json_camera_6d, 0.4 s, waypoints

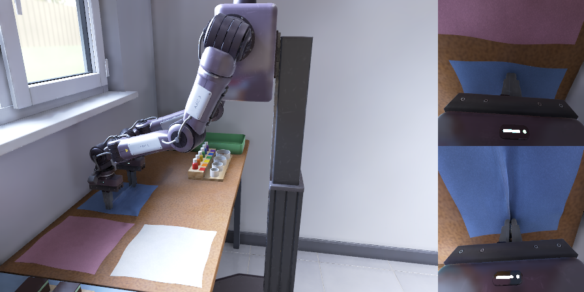R -370 162 1342, -1 94 33, -98 -8 19, 2. L -410 222 1168, -1 95 33, -98 -8 20, 0. Base. Camera 606, 1 -95 -33
{"right": {"position": [-0.370, 0.162, 1.342], "rotation": [-0.209, 0.319, -0.924, -0.978, -0.076, 0.195], "gripper": 0.002}, "left": {"position": [-0.410, 0.222, 1.168], "rotation": [-0.215, 0.317, -0.924, -0.977, -0.076, 0.201], "gripper": 0.000}, "base": [0.000, 0.000, 0.000]}

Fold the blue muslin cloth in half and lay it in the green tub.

{"right": {"position": [-0.369, 0.166, 1.343], "rotation": [-0.209, 0.320, -0.924, -0.978, -0.073, 0.196], "gripper": 0.003}, "left": {"position": [-0.409, 0.215, 1.166], "rotation": [-0.214, 0.318, -0.924, -0.977, -0.075, 0.200], "gripper": 0.003}, "base": [0.000, 0.000, 0.000]}
